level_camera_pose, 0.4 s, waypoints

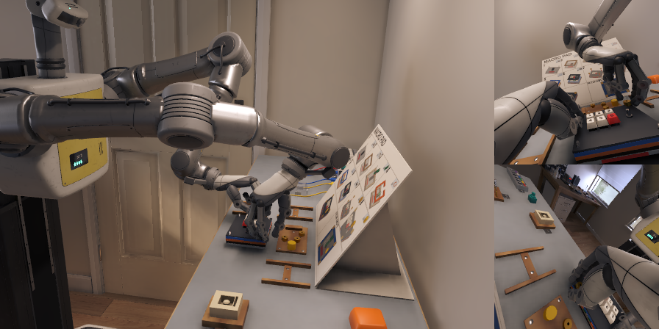R 64 434 847, 1 100 -1, -93 0 -36, 17, tips 16 37 134, 27 65 137, 9 76 138, -11 44 68. L 39 445 973, 51 77 -38, -85 53 -6, 0, tips 19 -52 129, 25 -62 135, 7 -64 135, -11 -45 64. Base. Camera 481, 1 30 95, 100 -2 0
R516608462501600499407500464017t500500500i500500500m500500500r500500500 L510611493551577462415553494000t500500500i500500500m500500500r500500500 B500500500

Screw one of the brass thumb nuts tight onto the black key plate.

R516605463500600500413500450020t499495501i499504499m497492497r500499504 L510613493549578461414551494000t497508503i499503499m500504499
